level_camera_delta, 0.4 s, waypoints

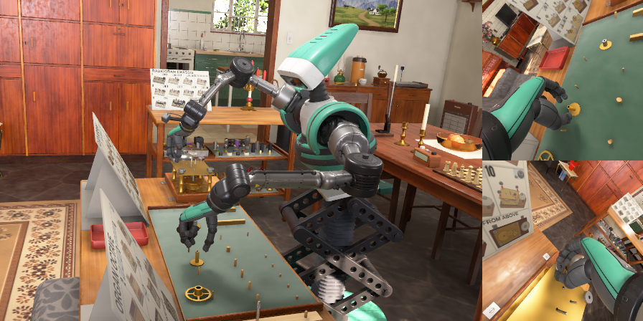R -208 480 1659, -1 100 -1, -57 0 82, 17, tips 15 30 124, 24 62 125, 6 62 125, -10 43 56, -22 42 51. L -68 532 1074, 0 100 0, 88 0 -47, 30, tips 15 -24 124, 24 -69 125, 6 -69 125, -10 -40 66, -22 -39 60. Base. Camera 595, 2 27 96, 100 -8 0

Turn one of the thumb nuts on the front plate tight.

R500500500501604499485t501515495i498492497m500491496r500499501l500500500 L500500500501500500499t500500500i499500500m500501500r500500500l500500500 B500501500
